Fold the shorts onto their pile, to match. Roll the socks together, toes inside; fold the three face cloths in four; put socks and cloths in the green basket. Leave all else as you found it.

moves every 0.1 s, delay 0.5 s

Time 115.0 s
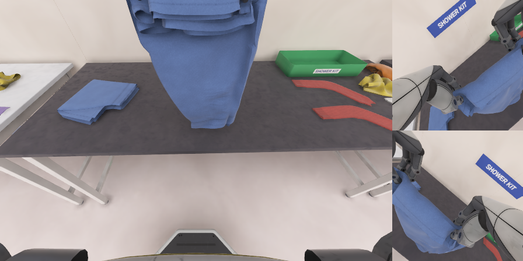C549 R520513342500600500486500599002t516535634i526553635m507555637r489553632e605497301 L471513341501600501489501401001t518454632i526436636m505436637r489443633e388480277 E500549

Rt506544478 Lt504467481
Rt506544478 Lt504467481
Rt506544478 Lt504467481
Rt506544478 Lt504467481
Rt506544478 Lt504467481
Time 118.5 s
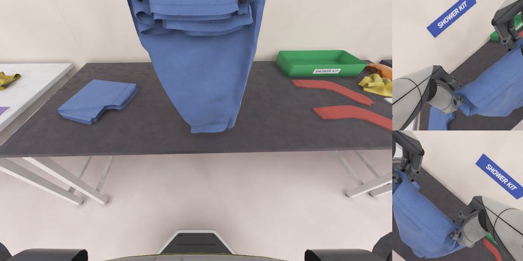C549 R520514344500600500486500599002t516535634i526553635m507555637r489553632e604498303 L471514344500600501489501401001t518454632i526436636m505436637r489443633e389481279 E500549

R500519524t506544478 L499519523t504467481e506507514
R501520523t506544478 L499520522t504467481
R501520522t506544478 L500520521t504467481
R501521521t506544478 L500521521t504467481
R500521521t506544478 L499522521t504467481
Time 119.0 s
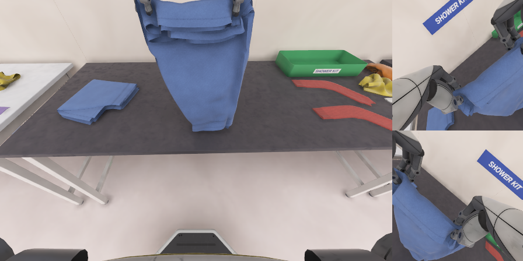C549 R520522356500600500486500599002t516535634i526553635m507555637r489553632e603504307 L471522355500600499489499401001t518454632i526436636m505436637r489443633e390485286 E500549

R500522520t506544478e497513508 L498523520t504467481
R500522518t506544478 L499522518t504467481
R501520516t506544478 L499520516t504467481
R501516512t506544478 L499515512t504467481
R501511509t506544478 L499512508t504467481
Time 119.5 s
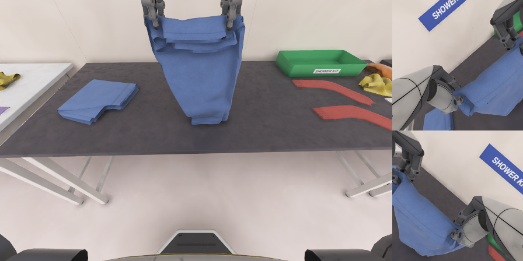C549 R519532368500600500486500599002t516535634i526553635m507555637r489553632e602511312 L471532367500600499489499401001t518454632i526436636m505436637r489443633e393489292 E500549

R501506504t506544478 L499507504t504467481
Rt506544478 Lt504467481
Rt506544478 L500500499t504467481
Rt506544478 Lt504467481
Rt506544478 Lt504467481 B501500500
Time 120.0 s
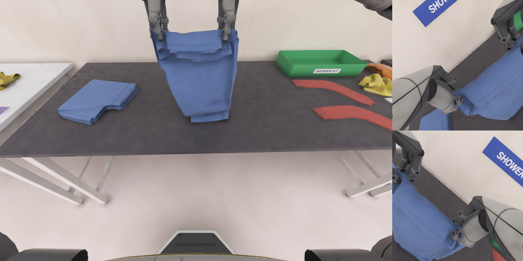C549 R519541377500600500486500599002t516535634i526553635m507555637r489553632e601517315 L471542376500600499489499401001t518454632i526436636m505436637r489443633e394494298 E500549

Rt506544478 Lt504467481 B507500500
Rt506544478 Lt504467481 B519500500
Rt506544478 Lt504467481 B531501500
Rt506544478 Lt504467481 B538501500
Rt506544478 Lt504467481 B539501500
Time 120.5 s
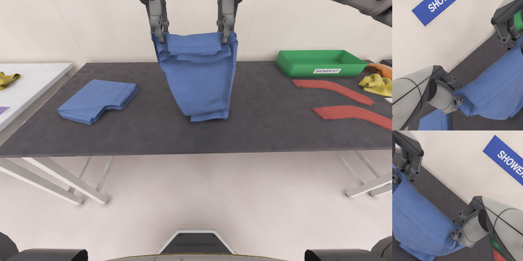C549 R519543378500600500486500599002t516535634i526553635m507555637r489553632e601518315 L471544377500600500489500401001t518454632i526436636m505436637r489443633e394495299 E500549

R500500498t506544478 Lt504467481 B534500500
Rt506544478 Lt504467481 B524500500
Rt506544478 Lt504467481 B511500500
Rt506544478 Lt504467481
Rt506544478 Lt504467481
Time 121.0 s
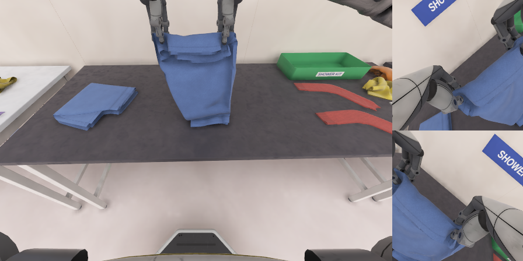C549 R519544379500600500486500599002t516535634i526553635m507555637r489553632e601518316 L471544378500600500489500401001t518454632i526436636m505436637r489443633e394495300 E500549

Rt506544478 Lt504467481
Rt506544478 Lt504467481
Rt506544478 Lt504467481
Rt506544478 Lt504467481
Rt506544478 Lt504467481
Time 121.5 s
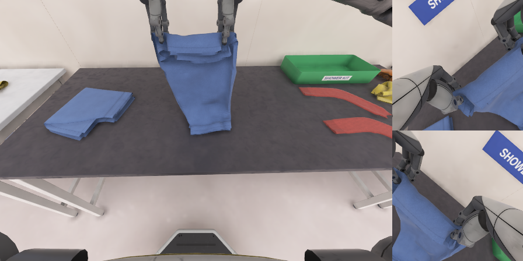C549 R519544377500600500486500599002t516535634i526553635m507555637r489553632e601518314 L471544377500600500489500401001t518454632i526436636m505436637r489443633e394494298 E500549

Rt506544478 Lt504467481
Rt506544478 Lt504467481
Rt506544478 Lt504467481
R500500499t506544478 L500499499t504467481
Rt506544478 Lt504467481
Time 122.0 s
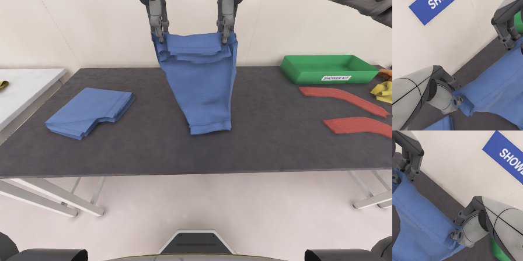C549 R519544378500600500486500599002t516535634i526553635m507555637r489553632e601518315 L471544377500600500489500401001t518454632i526436636m505436637r489443633e394495299 E500549

Rt506544478 Lt504467481
Rt506544478 Lt504467481
Rt506544478 Lt504467481
Rt506544478 Lt504467481
Rt506544478 L500500499t504467481
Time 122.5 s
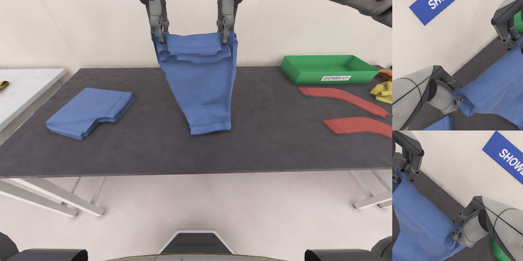C549 R519544378500600500486500599002t516535634i526553635m507555637r489553632e601518315 L471544377500600500489500401001t518454632i526436636m505436637r489443633e394495299 E500549

Rt506544478 Lt504467481
Rt506544478 Lt504467481
Rt506544478 Lt504467481
Rt506544478 Lt504467481
Rt506544478 Lt504467481
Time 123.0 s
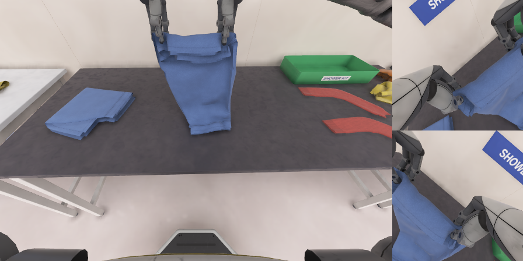C549 R519544378500600500486500599002t516535634i526553635m507555637r489553632e601518315 L471544377500600500489500401001t518454632i526436636m505436637r489443633e394495299 E500549

Rt506544478 Lt504467481
Rt506544478 Lt504467481
Rt506544478 Lt504467481
Rt506544478 Lt504467481
Rt506544478 Lt504467481
Rt506544478 Lt504467481
Rt506544478 Lt504467481
R500501501t506544478 L500501501t504467481
R500506506t506544478 L500506506501500500500t504467481
R500512513501500500500t506544478 L499513513t504467481
R501518518t506544478 L499518518501500500500t504467481
R501521521502500500500t506544478 L499521521502500500500t504467481
R500521521502500501500t506544478 L500522521t504467481
R500522521502500501500t506544478 L499522521502500500500t504467481
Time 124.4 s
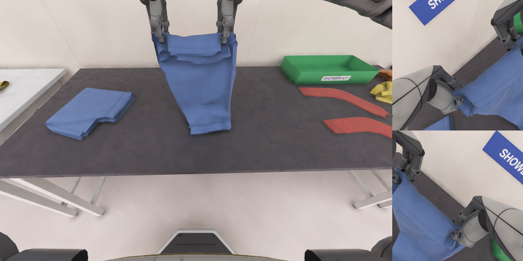C549 R519544379500600500486500599002t516535634i526553635m507555637r489553632e601518315 L471544378500600500489500401001t518454632i526436636m505436637r489443633e394495299 E500549

R500522520502500500500t506544478 L499521521502500499500t504467481
R501522521503500500500t506544478 L499522521503500499500t504467481e508514513
R500521521t506544478 L499522521t504467481
R500522521502500501500t506544478 L500521521503500500500t504467481
R500521521502500501500t506544478e492515507 L500522521t504467481
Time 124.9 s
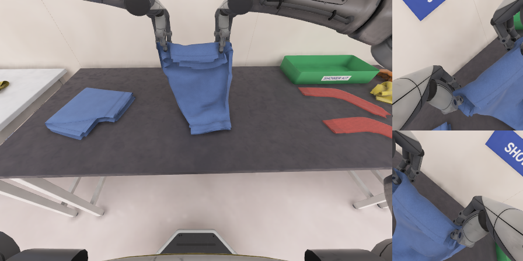C549 R519555389499600502486498599002t516535634i526553635m507555637r489553632e599525318 L471555388500600502489502401001t518454632i526436636m505436637r489443633e396501305 E500549

R500522521502500500500t506544478e492514506 L499522521502499500500t504467481
R500521521503500500500t506544478e490514507 L499522521502499500500t504467481
R500522521t506544478 L499522521503500500500t504467481
R501522521502500501500t506544478 L499521521t504467481
R501522521503500501500t506544478 L499522521503500500500t504467481
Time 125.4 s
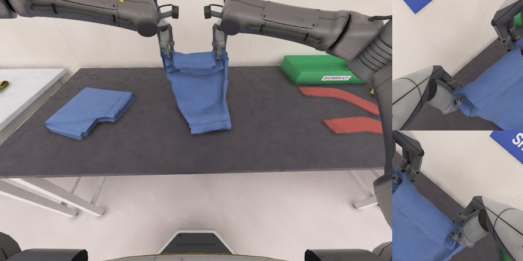C549 R519567401499600505486495599002t516535634i526553635m507555637r489553632e596533322 L470566400501600505489505401001t518454632i526436636m505436637r489443633e399508311 E500549

R500522521504500501500t506544478 L500522521504500499500t504467481
R500522521504500500500t506544478 L499522521504500499500t504467481
R500521521504500500500t506544478 L499522521504500500500t504467481
R500521520504500501500t506544478 L499521521504500500500t504467481
R501522520504500501500t506544478 L500522520504500499500t504467481e514522511
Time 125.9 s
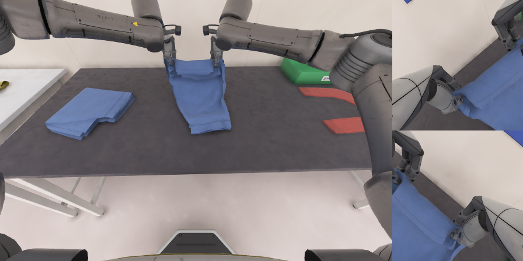C549 R519579412499600507486492599002t516535634i526553635m507555637r489553632e592540325 L470579411500600508489508401001t518454631i526436636m505436637r489443633e404516317 E500549

R501523521504500501500t506544478 L500522520504500499500t504467481
R501522521504500501500t506544478 L499522521505500500500t504467481
R500521521504500500500t506544478e480515505 L499522521505500500500t504467481
R500522520504500500500t506544478e479515505 L499522521504500500500t504467481
R500521521505500501500t506544478e479517503 L499521521504500499500t504467481
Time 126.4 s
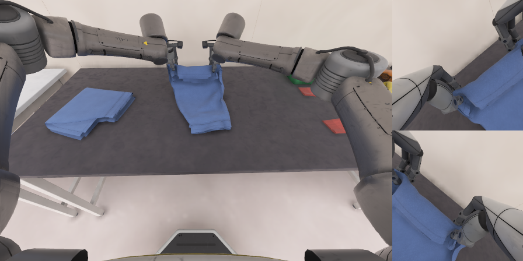C549 R518591424498599513486487598002t516536634i526553635m507555637r489553632e586549327 L470591423501599513489513401001t518453631i526436636m505436637r489443633e408527323 E500549

R500522520505500501500t506544478 L499522521504500499500t504467481
R500521520504500501500t506544478 L499521520504500500500t504467481
R501520518504500500500t506544478 L499519518504499500500t504467481
R501516515t506544478 L499516515504499500500t504467481
R501512511503500500500t506544478 L500512511t504467481
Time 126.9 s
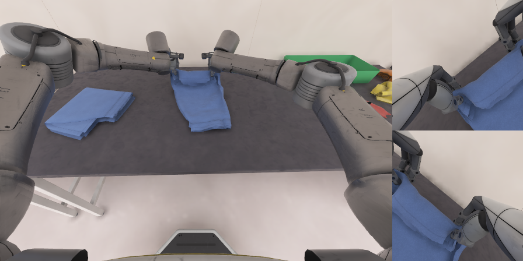C549 R518603435498598519486481597002t516536634i526553635m507556638r489553632e579556329 L470603435502598519489519402001t518453631i526436636m505436637r489443633e415538327 E500549

R501506506t506544478 L500507506502500500500t504467481
R501502502t506544478 L500502502t504467481
Rt506544478 Lt504467481
Rt506544478 Lt504467481
Rt506544478 Lt504467481
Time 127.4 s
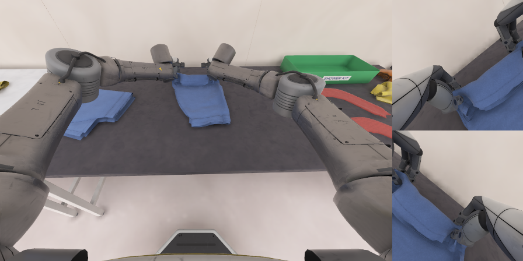C549 R518613446497597524486476596002t516536634i526553635m507556638r489553632e567564330 L469613445502597524490524404001t518453631i526436636m505436637r489443633e423551330 E500549

Rt506544478 Lt504467481
Rt506544478 Lt504467481
Rt506544478 Lt504467481
R500499497t506543479i492476487m498483490r500499499 Lt504468483
R500499497501500501500t503529488i496489495m499493494r500507500 L500499497501500500500t501482491i496517493m501508495r500496499
Rt500505497i500509500m500511498r500517500 Lt498506500i498499497m501494497r500489499
Rt498488500i500522500m499518499r500520500 Lt496522503i499487499m501486498r500476500
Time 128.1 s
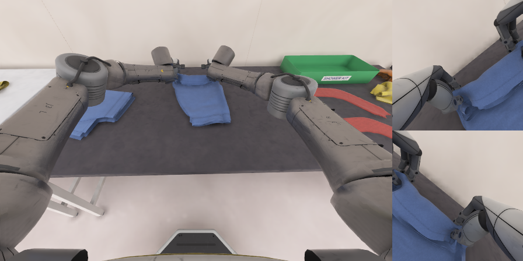C549 R518615447497597525486475596002t516536634i526553636m507556638r489553632e564566330 L469615447503597525490525404001t518453631i526436636m505436637r489443633e426554330 E500549

R500498498501500500500t497483501i500523499m499521498r500520500 L500498499t496526503i500485499m500485499r500481499
R500498500502500500500t497481501i498521498m499517498r500512499 L500499501501500500500t496523502i501485500r500489499
R501499502502500500500t499492500i499508499m500507499 L500499502503500500500t499509500i500495500m500496500
R501499503503500501500t500499500i499501500m500501500 L500499503503500500500t500501500i500500501m500501500
R499499504503500501500i500497501m500498501 L500499503503500499500m500501500
R500499504503500500500t500502500 L500499504503500499500t500498500i500502500
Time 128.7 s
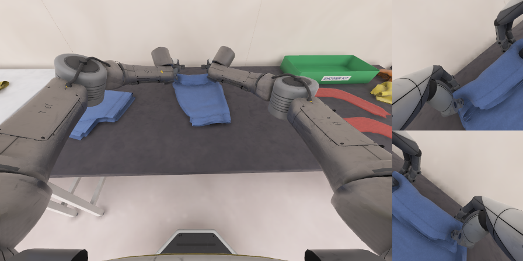C549 R518615447496597526486474596019t516533633i526568636m507569636r489570632e565566330 L469615446503597526490526404020t516465633i524429635m507427635r489427632e426554330 E500549

R500499503503500500500 L500499504503500500500
R501499503503500500500 L499499503503500500500
R500499503503500501500t500501500 L500499503503500500500
R500498503504500501500 L500500503503500499500
R501498503 L500498503503500500500
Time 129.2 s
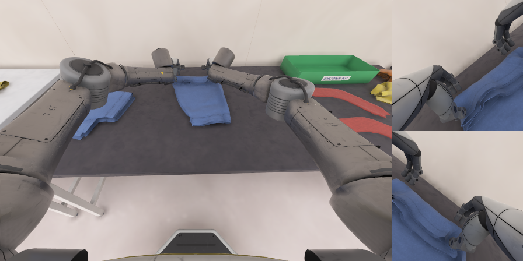C549 R518615450495595530487470594041t514522634i525579635m506579635r489579631e563568330 L469615449503595530490530405041t514478634i525421636m506421635r489421631e427556330 E500549

R501493500 L499493500502500500500
R499487497 L500487498
R500484496 L500484496
R501485496 L501484496e504489502
R501485496 L500485497499500500500
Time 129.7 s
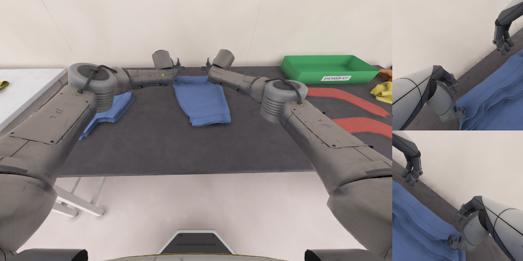C549 R518615453495594535487465593040t514523634i525579636m506579636r489579631e560569330 L469615453504594534490535407040t514478634i525422635m506421635r489421631e430559330 E500549

R501485496499500500500 L500484497
R500484496 L500484496
R500485496 L499486496
R500491497 L500492497
L500497497
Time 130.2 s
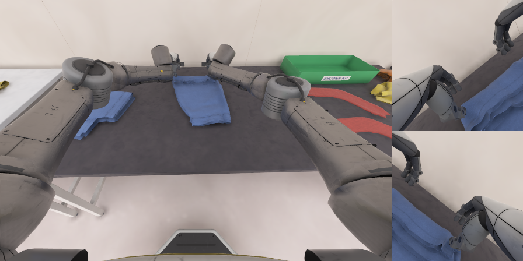C549 R518609454494593535487464592040t514523634i525579636m506579636r489579631e560567331 L469609453504593536490536407040t514478634i525422635m506421635r489421631e429556330 E500549

hold
R501499497
hold
hold
hold
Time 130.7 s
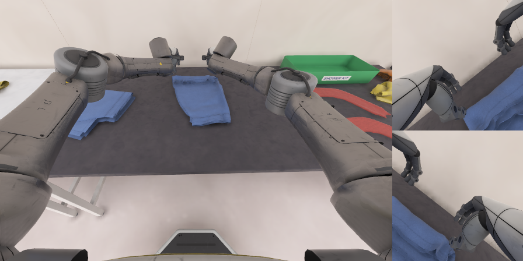C549 R518603454494594534487465593040t514523634i525579636m506579636r489579631e562563331 L469603453504594535490535407040t514478634i525422635m506421635r489421631e428551331 E500549

hold
R500499496 L500499497
L500499496
R501498496
hold
R501499497
Rt500499500 Lt500501500i500498500m500499500r500499500
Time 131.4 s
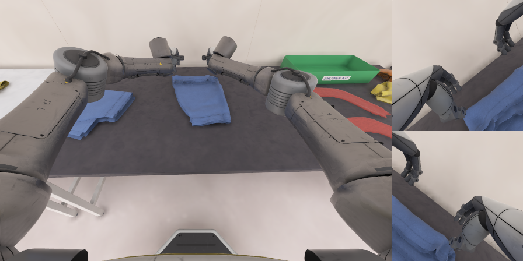C549 R518603453494594534487465593040t514523634i525579636m506579636r489579631e562563331 L469603453504594535490535407040t514478634i525422635m506421635r489421631e427550330 E500549

R501498491498501499500t499496500i500504500m500504500r500504500e502496499 L500498490498500500500t499504500i500495500m500496500r500495500
R503496480495501499500t499493500i500507500m500507500r500507500e517491499 L498496479495499501500t499507500i500492500m500492500r500492500
R506493467492502499500t499491500i500509500m500509500r500509500 L496492467491498501500t499508500i500491500m500491500r500491500
R508492457489502499500 L496491457488498501500t499506500i500494500
R509492452487502499500 L496492452487498501500e477472492
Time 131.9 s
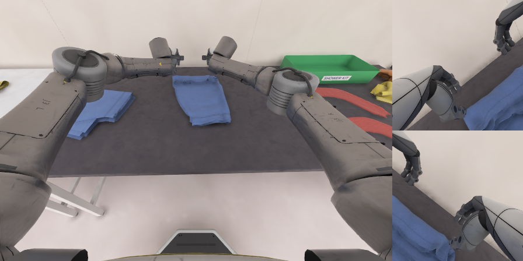C549 R518603453495594534487465593040t514523634i525579636m506579636r489579631e563563331 L469603452504594535490535407040t514478634i525422635m506421635r489421631e427550330 E500549

R509493452486502499500 L495492452486498501500e481472491
R508493455486503498500i500501500 L495493454486498501500e485474491
R507493459487502498500 L495493458487498501500e488479492
R506493465489501499500 L496494465489498501500e493483494
R505495473491501499500 L497495473492498501500
